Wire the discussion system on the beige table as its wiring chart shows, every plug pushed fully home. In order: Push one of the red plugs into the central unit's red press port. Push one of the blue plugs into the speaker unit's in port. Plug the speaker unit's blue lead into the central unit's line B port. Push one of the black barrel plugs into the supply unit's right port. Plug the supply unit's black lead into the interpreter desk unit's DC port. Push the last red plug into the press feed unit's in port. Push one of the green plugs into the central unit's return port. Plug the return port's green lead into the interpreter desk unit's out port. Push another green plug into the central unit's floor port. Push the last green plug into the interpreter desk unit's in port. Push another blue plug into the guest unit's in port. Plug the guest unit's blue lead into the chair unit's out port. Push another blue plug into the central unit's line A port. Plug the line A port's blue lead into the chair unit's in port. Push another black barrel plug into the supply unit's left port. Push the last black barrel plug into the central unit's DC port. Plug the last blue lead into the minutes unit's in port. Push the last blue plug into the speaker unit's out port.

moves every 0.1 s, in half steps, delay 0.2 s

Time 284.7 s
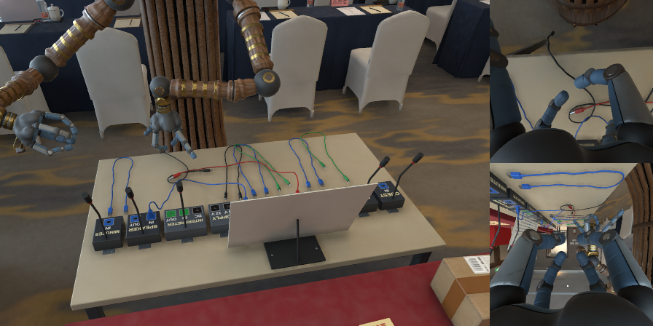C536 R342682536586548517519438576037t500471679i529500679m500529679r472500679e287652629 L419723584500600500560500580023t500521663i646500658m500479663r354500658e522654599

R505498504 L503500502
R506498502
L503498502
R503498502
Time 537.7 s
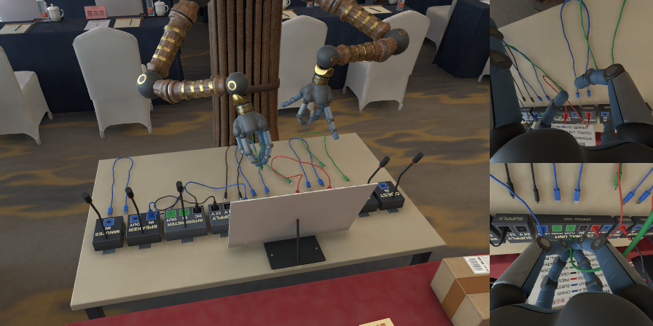C536 R513698519522588459583461461006t500488678i513500677m501514678r487499678e409656596 L567693585487599497577512562023t500521663i644500660m500479663r360500663e660626649

R497540452497510513500e540484468 L547510499501530486500
R497536465 L541510499501528486500
R496522482 L524506501500518490500
hold
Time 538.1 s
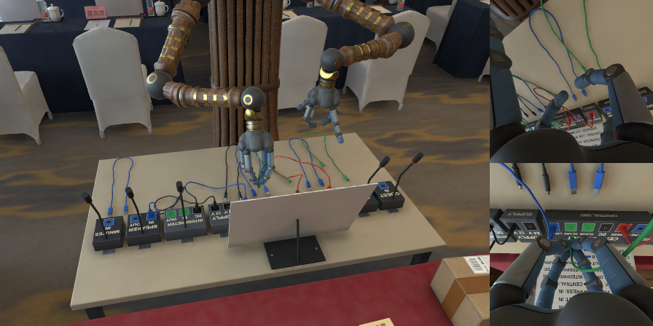C536 R512708506506590457583471452006t500488678i513500677m501514678r487499678e418652589 L578696584497600500591503541023t500521663i644500660m500479663r360500663e662619648

Rt500512493i482500489m499482489r519501488
Rt500509495i486500492m499485492r516501491 L497498500500500500500
R499500502m499485491
L499498502
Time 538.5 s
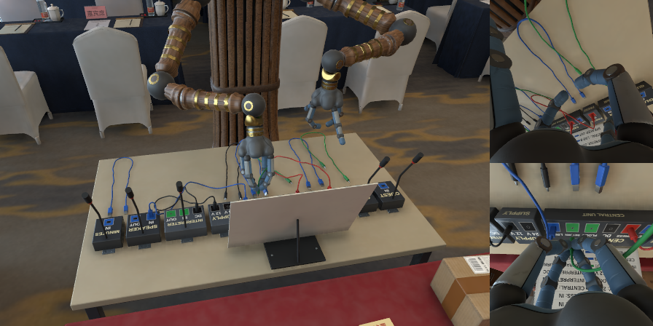C536 R512709505506590457583471452006t500488678i513500678m501514678r487499678e418653589 L580697584500600500593500536023t500521663i644500660m500479663r360500663e662619648

Rm499485491
hold
L496498502
R497498500
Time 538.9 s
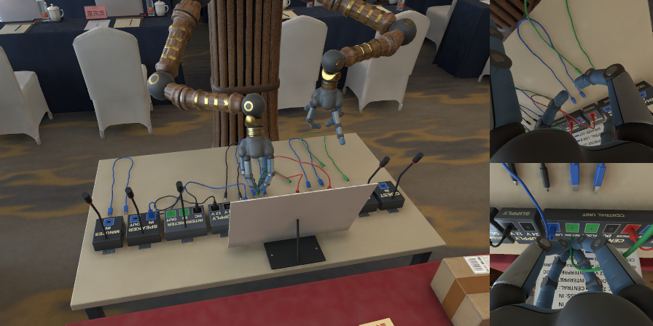C536 R512710505506590457583471452007t500488678i514500678m501514678r487499678e418653589 L580697584500600500593500536023t500521663i644500660m500479663r360500663e663618648

L496498502
hold
hold
hold
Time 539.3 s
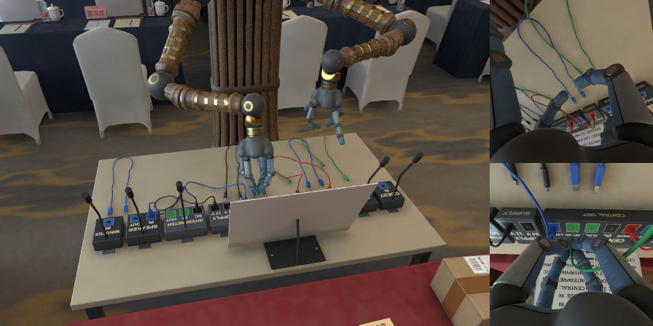C536 R511710504506590457583471452007t500488678i514500678m501514678r487499678e418653589 L580697584500600500593500536023t500521663i644500660m500479663r360500663e662619647

R498506499
R501516496t500509495i487500492m499486492r515501491
R502522494498502499500
R501520496
R498514499
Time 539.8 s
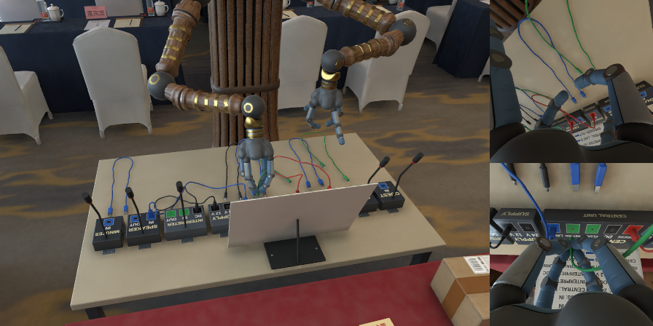C536 R512712503506590457583471452007t500488678i514500678m501514678r487499678e419654590 L580697584500600500593500536023t500521663i644500660m500479663r360500663e662619647

R497512500
R499512502
R500510503
Rt500510494i486500491m499485491r516501490
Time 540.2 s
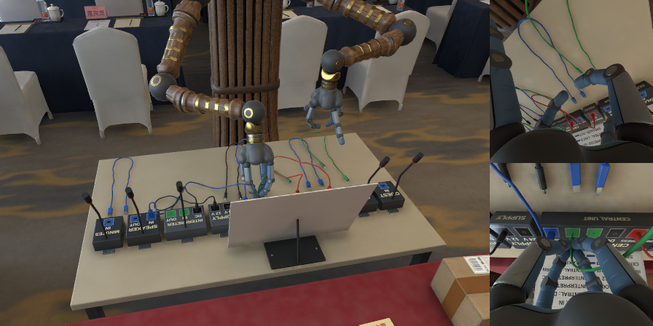C536 R512716503506590456582470451007t500488678i514500678m501514678r487499678e419655590 L580697584500600500593500536023t500521663i644500660m500479663r360500663e662619647

R499504502t500511493i483500490m499483490r519501489
Rt500513492i481500488m499480488r521501487
Rt500514491i480500487m499478486r523501485
R499504502t500517489i475500483m499474482r527501481
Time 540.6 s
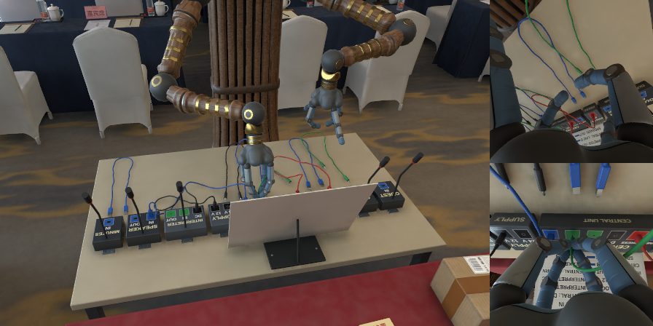C536 R512717503506590456582470451007t500488678i514500677m501514678r487499678e420655591 L580697584500600500593500536023t500521663i644500660m500479663r360500663e662619647

R499512502t500525482i464500472m499463471r538501470
R500520503t500526482i463500471m499462470r539501469
R500522503
R499526502t500525482
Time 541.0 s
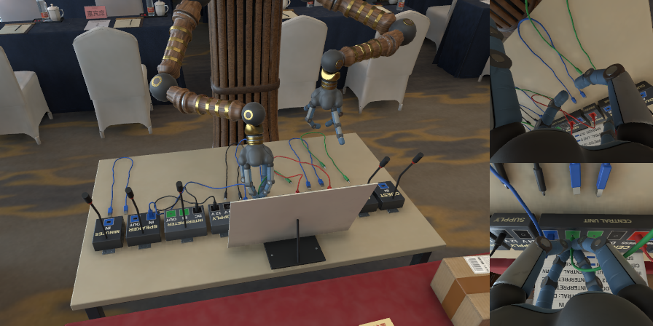C536 R512718503506590456582470451005t500489677i513500677m501514678r488499678e420656591 L580697584500600500593500536023t500521663i644500660m500479663r360500663e662619647

hold
hold
hold
R499510502e502494494
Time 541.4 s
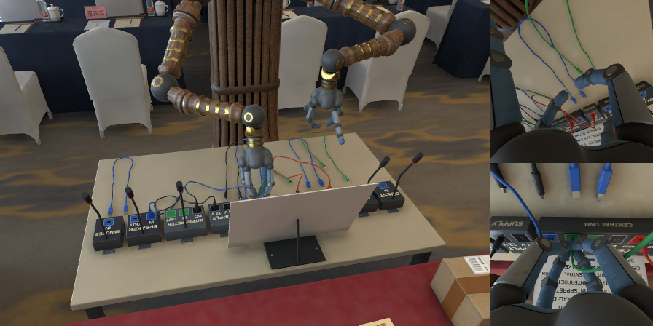C536 R512719503506589456582470451005t500490677i512500677m501514678r487500678e420657592 L580697584500600500593500536023t500521663i644500660m500479663r360500663e662619647

R499504502e502492494
Rt500516488i474500481m499471479r529500479e504498498
R499504502t500501497i493500494m499491493r508500493
Rt500490501i508500501m499506500r492501500
